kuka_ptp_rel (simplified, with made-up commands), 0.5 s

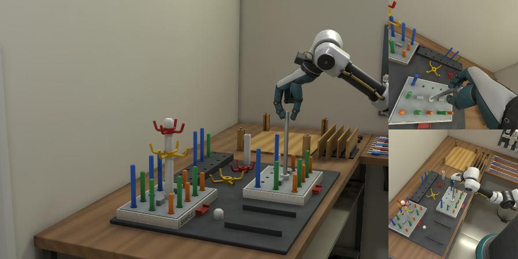R joints 45 -4 79 -28 -95 35, 609 -268 230, 0 0 -100, 74 -67 0, 15, tips 15 32 125, 24 62 125, 7 62 125, -10 40 66, -22 39 59. Torso joints 439. Base. Camera 850 1311 541, 1 -98 -22, -100 -2 0

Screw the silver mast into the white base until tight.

PTP_REL {A1 -1.54, A2 12.00, A3 7.58, A4 38.60, A5 -0.25, A6 -37.64}
